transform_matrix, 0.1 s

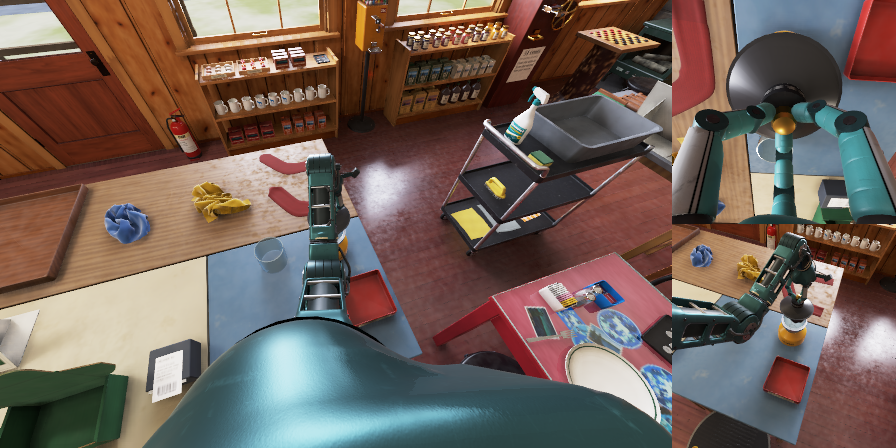R 604 -158 1078, 0 0 -100, -90 44 0, 19, tips 0 -18 151, 15 9 151, -15 9 151. Camera 99 -23 1710, 55 -18 -81, -31 -95 0
matrix: -0.441 -0.898 0.004 0.604 -0.898 0.441 0.002 -0.158 -0.004 -0.002 -1.000 1.078; gripper: 0.019; thumb: 0.000 -0.018 0.151; index: 0.015 0.009 0.151; middle: -0.015 0.009 0.151

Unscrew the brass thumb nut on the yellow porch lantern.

matrix: -0.449 -0.893 0.004 0.604 -0.893 0.449 0.003 -0.158 -0.004 -0.002 -1.000 1.079; gripper: 0.004; thumb: 0.000 -0.012 0.149; index: 0.006 0.003 0.147; middle: -0.008 0.005 0.147
